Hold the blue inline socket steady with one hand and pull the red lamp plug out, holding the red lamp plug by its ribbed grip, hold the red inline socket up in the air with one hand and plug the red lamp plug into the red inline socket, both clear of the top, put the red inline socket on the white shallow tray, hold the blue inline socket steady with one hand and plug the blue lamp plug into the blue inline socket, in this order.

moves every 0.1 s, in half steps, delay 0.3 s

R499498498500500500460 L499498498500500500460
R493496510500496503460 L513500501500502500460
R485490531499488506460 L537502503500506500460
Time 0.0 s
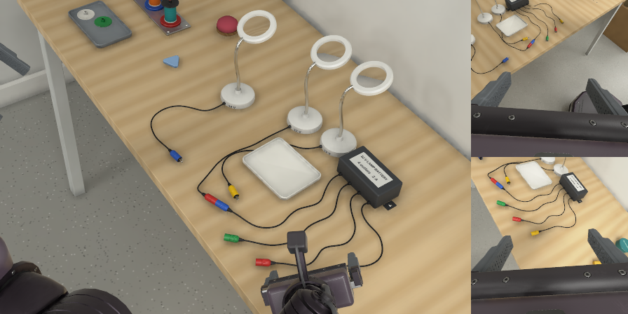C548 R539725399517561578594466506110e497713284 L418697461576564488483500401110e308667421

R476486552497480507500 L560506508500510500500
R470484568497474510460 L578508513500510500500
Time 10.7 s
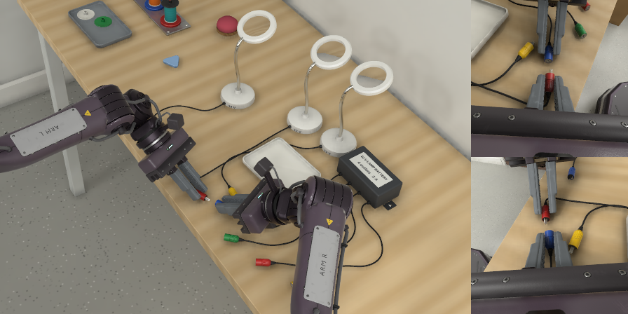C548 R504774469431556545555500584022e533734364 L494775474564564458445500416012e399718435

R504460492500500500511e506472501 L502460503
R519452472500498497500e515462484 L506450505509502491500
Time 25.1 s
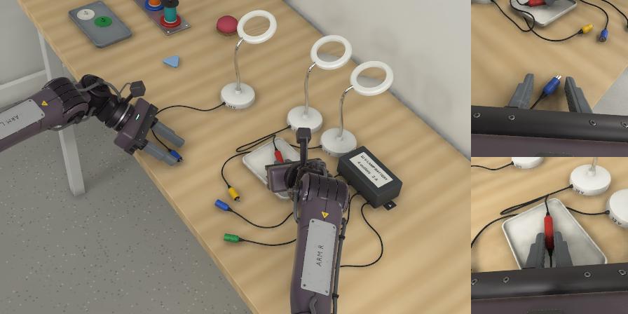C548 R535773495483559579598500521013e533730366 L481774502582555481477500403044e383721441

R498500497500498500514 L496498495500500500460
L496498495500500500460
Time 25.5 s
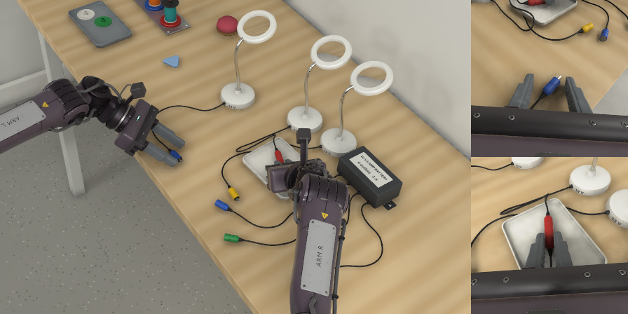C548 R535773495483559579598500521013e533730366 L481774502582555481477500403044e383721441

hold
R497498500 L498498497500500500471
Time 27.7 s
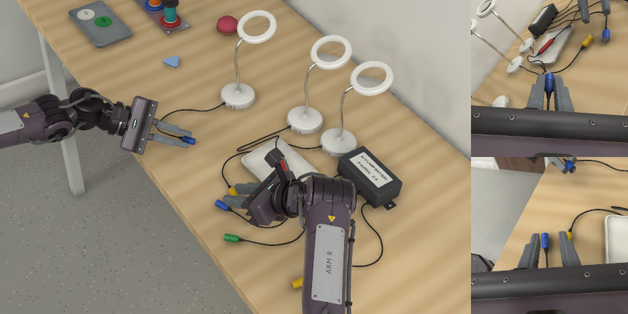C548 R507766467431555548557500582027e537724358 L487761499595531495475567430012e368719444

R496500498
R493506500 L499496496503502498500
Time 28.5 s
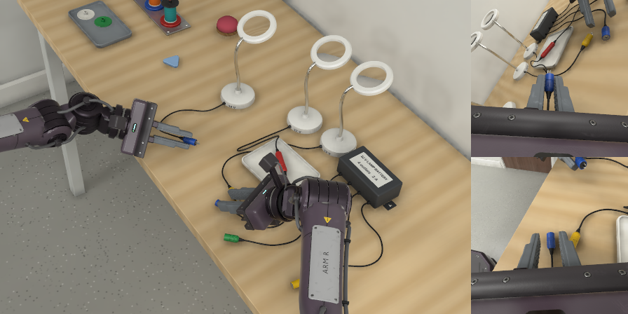C548 R505771468431555546556500583027e536726360 L487761499597526497477577440012e367720444

R497502500
hold
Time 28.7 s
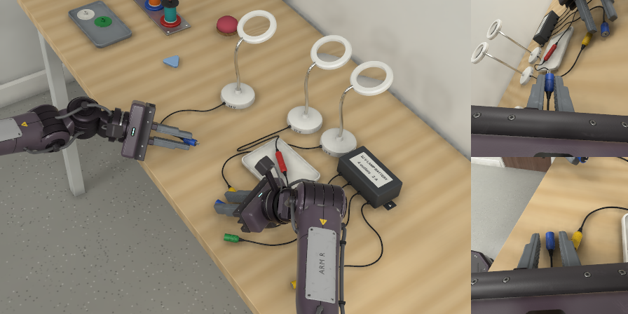C548 R504774469431555547556500583027e536727360 L487760498598522497480583449012e367721444

hold
R498498497500502500473
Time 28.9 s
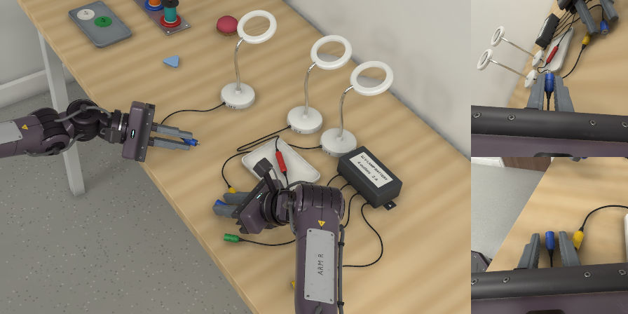C548 R504775469431555547556500583027e536727360 L487760498598519497482586452012e367722444

hold
hold
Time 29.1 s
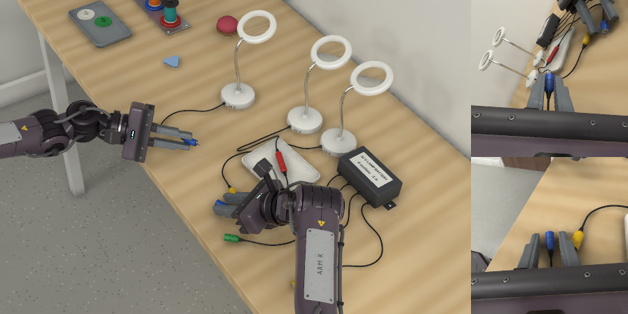C548 R504775469431555547556500583027e536727360 L487760498598519497482586452012e367722444

R497498500
hold
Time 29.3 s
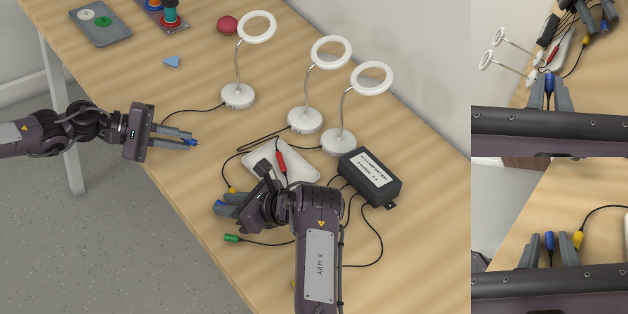C548 R504775469431555547557500582027e536728360 L487760498598519497482586452012e367722444

hold
R499488498 L499496496505502496500
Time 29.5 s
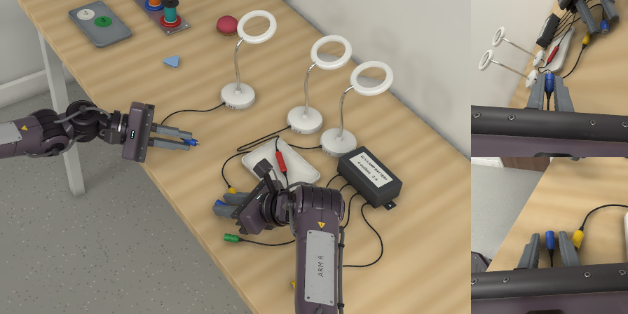C548 R504774469431555547557500582016e536728360 L487760498598519497482586452012e367722444

R500470500 L503496493513504493500
R500454507497500502500 L506494488520504490500
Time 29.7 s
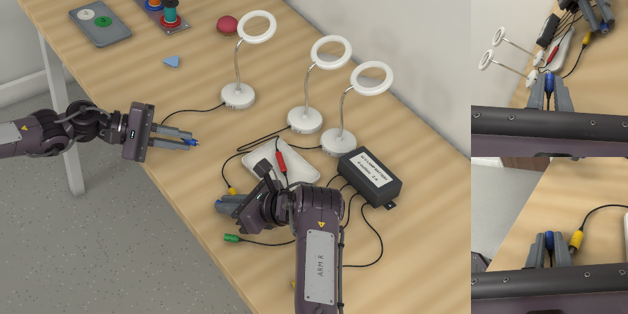C548 R504774469431555547557500582013e536728360 L487760498598519497482586452012e367722444

R498444518489502505500 L507492485526504488500
R498446531483504510500 L507494483529506486500
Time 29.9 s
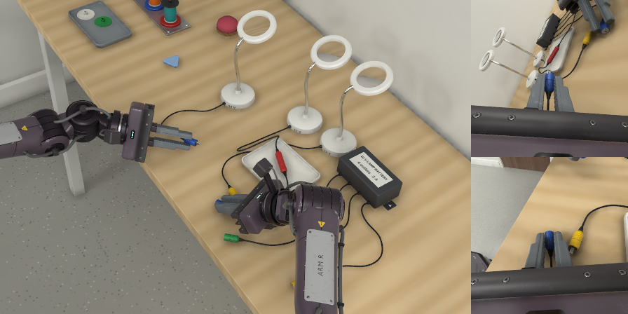C548 R504773469431555547557500582013e536726360 L488760497598518497482587455012e368723444

R496462540479504515500 L508494484531506485500
R493474542476504518500 L508494484531506485500
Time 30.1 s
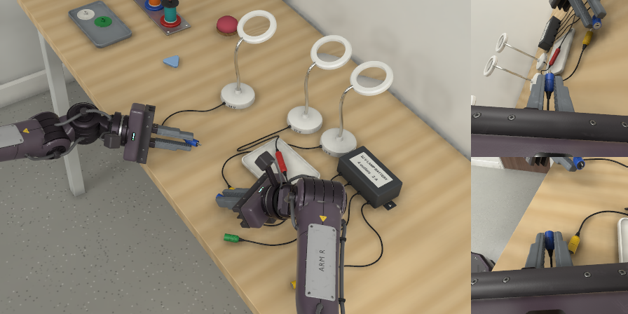C548 R504767470430555546557503582013e534723364 L489759496599515497485592463012e368723444

R492478543476506518500 L507492483531506485500
R488476538481506511500 L507492483528506487500
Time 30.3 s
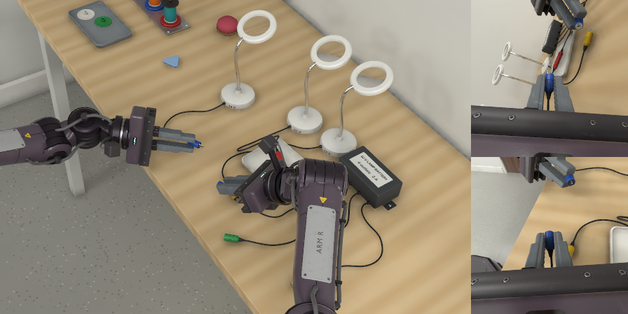C548 R504762474428555543558512581013e529719372 L490759494599510496489596474012e369725444

R484480526491504504500 L505494486522506489500
R487490512 L502496489513502493500
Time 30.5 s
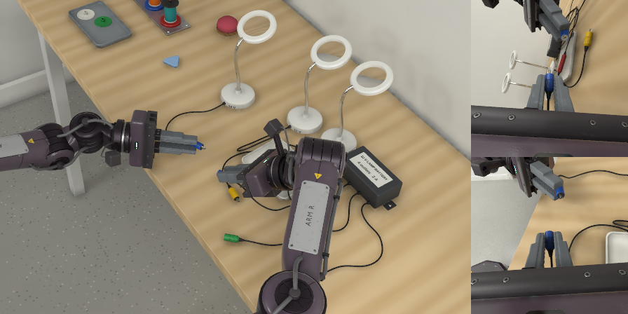C548 R504760480425553539557524578013e520714383 L491759493600505494494599486012e371727443

R492500503 L501496492506500498500
hold
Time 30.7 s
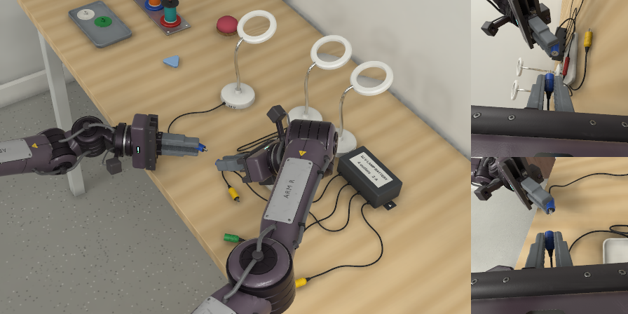C548 R503758484424553537558531575013e513712389 L492758492600501492499600496012e373729443

hold
hold
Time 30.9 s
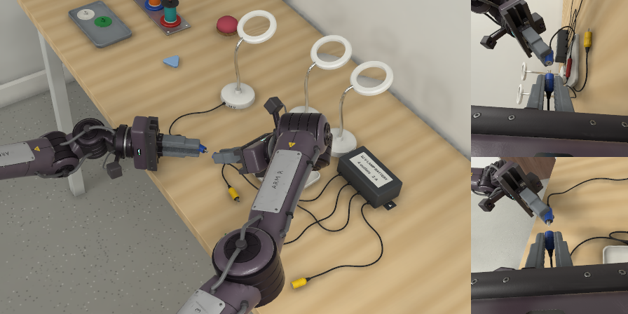C548 R502757485424553537558531575013e512712389 L492758491600499492501600500012e373729443

R495498494
hold
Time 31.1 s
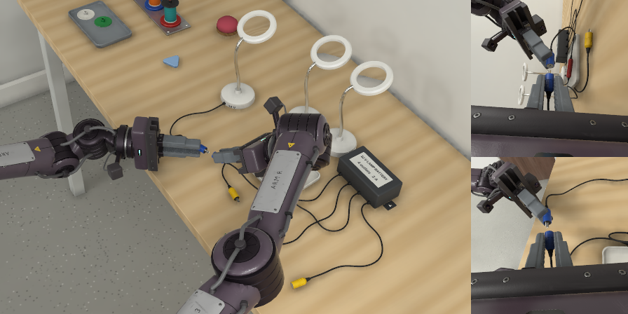C548 R502757486424553537558531575013e512712389 L492758491600500492501600501012e373729443

L499496498
R496498495
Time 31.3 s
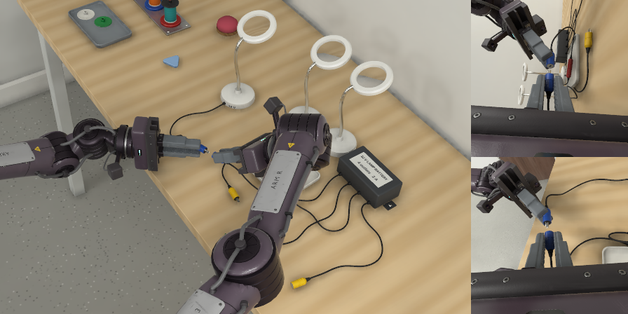C548 R502757485424553537558531575013e513712389 L492758491600500492501600501012e373729443

hold
L498498497
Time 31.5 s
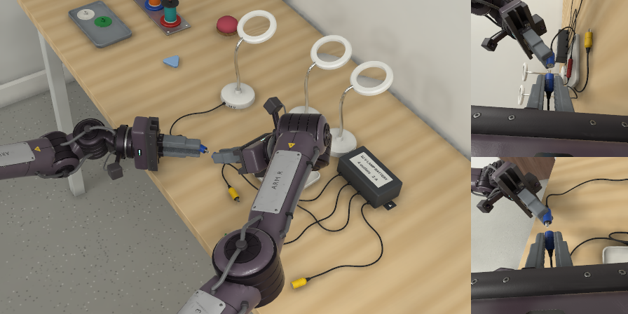C548 R502757485424553537558531575013e513712389 L493758491600500492501600501012e373729443

hold
L499498496
L504498492502498496500
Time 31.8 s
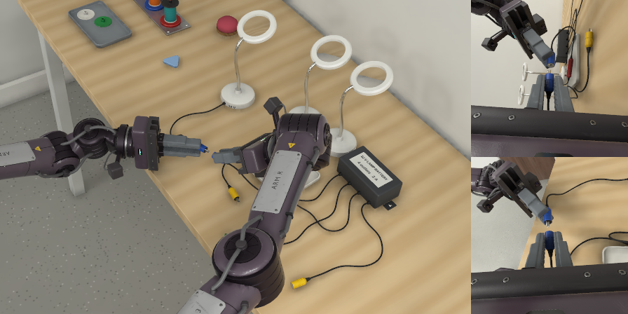C548 R502757485424553537558531575013e513712389 L493758491600500492500600501012e373729443

L509498489504498492500
L506498491
hold
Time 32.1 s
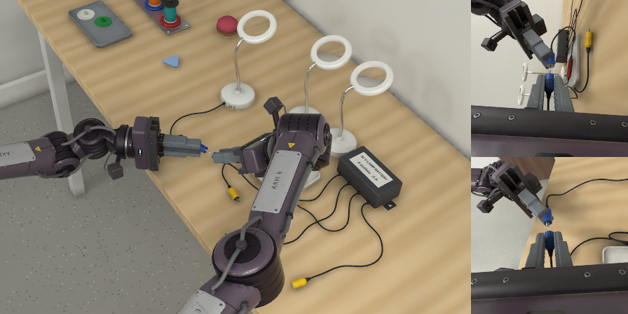C548 R502757485424553537558531575013e513712389 L493758490600499492502600501012e373730443

L498498497502500499500
hold
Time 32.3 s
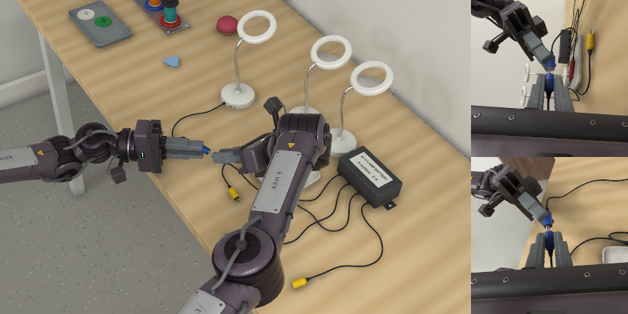C548 R502757485424553537558531575013e513712389 L494758490600496493504600502012e374731442

hold
hold
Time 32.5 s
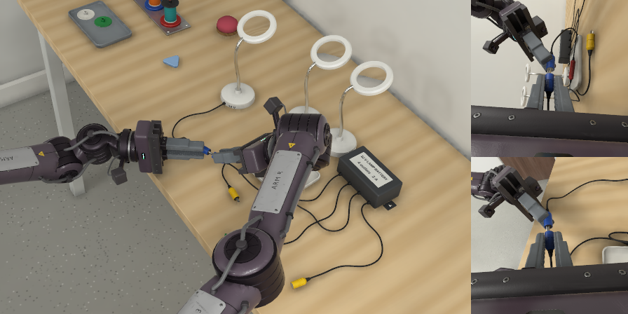C548 R502757485424553537558531575013e513712389 L494758490600496493504600503012e374731442

L500496497500498500500
L502496496
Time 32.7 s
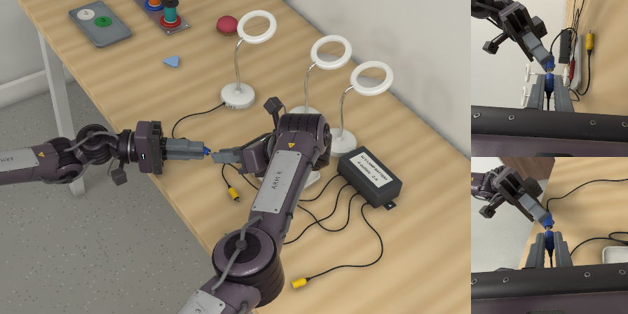C548 R502757485424553537558531575013e513712389 L494758490600496493504600503012e374731442

L503498493
L504498492
L504498492
